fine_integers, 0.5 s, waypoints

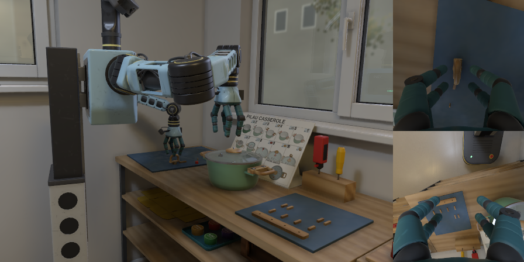R 354 -278 290, 0 0 -100, 0 100 0, 65, tips 19 -41 131, 19 40 131, -19 40 131, -19 -40 131. L 393 377 72, 0 0 -100, -35 94 0, 38, tips 19 27 131, 19 -27 131, -19 -27 131, -19 27 131. Base. Camera -91 -1147 446, 37 92 -16, 93 -37 1
35409,-27836,28966,18,-31403,32,6476,1861,-4054,13102,1857,4043,13090,-1857,4029,13077,-1857,-4004,13065,39263,37745,7239,5545,-30909,54,3838,1862,2731,13095,1857,-2727,13113,-1857,-2723,13114,-1857,2703,13071,0,0,0

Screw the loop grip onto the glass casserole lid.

35456,-27815,28955,18,-31399,35,6476,1861,-4070,13102,1857,4073,13091,-1857,4063,13077,-1857,-4037,13065,39486,37502,3048,4604,-31098,-62,3842,1862,2721,13060,1857,-2722,13176,-1857,-2760,13078,-1857,2739,13078,0,-3,-1
